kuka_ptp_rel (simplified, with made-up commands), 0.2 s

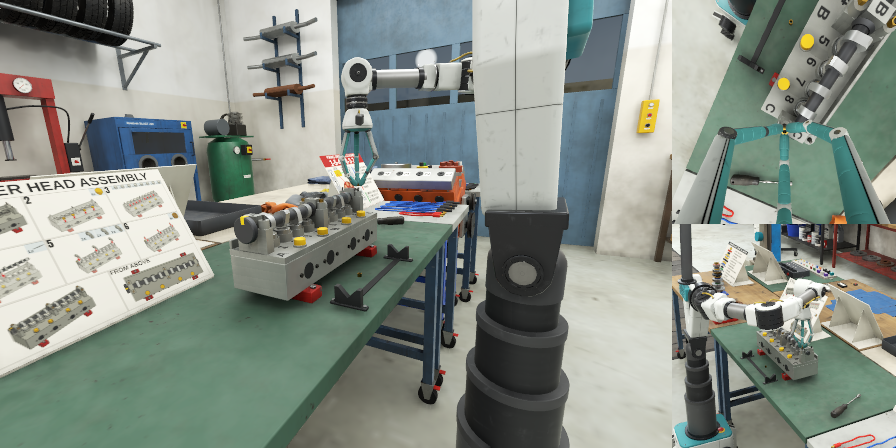R joints 119 70 -112 109 -82 89 -146, 451 -320 980, 0 0 -100, 100 5 0, 5, tips 0 -8 199, 9 5 199, -8 5 199. Torso joints 326. Base. Camera -12 522 1083, 53 -82 -23, -84 -54 -4

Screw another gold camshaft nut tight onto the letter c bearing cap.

GRIP(0.0)
SET_middle({middle_x 1.2, middle_y 0.7, middle_z -0.5})
